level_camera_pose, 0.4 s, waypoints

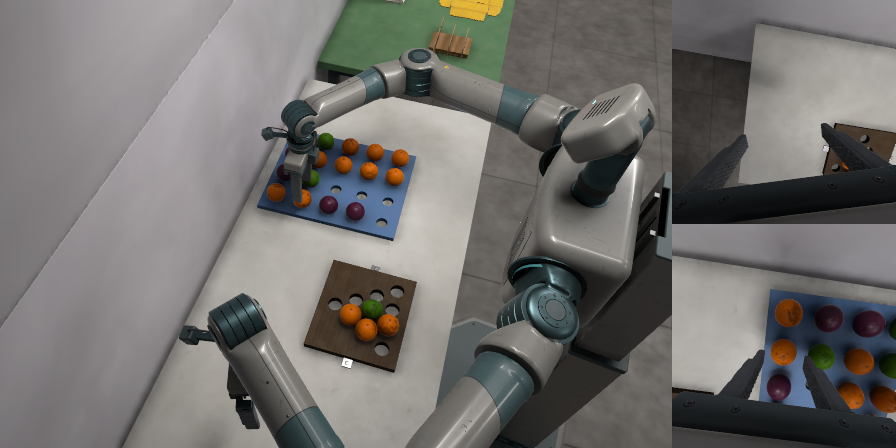R -67 1193 982, 0 100 0, 29 0 96, 67. L -127 1006 357, 0 100 0, -2 0 100, 128. Camera 2079, 2 81 58, 100 -2 0
R483798495500600500529500596067 L468751339500600500498500600128

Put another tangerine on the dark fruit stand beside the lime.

R483810495500600500528500596061
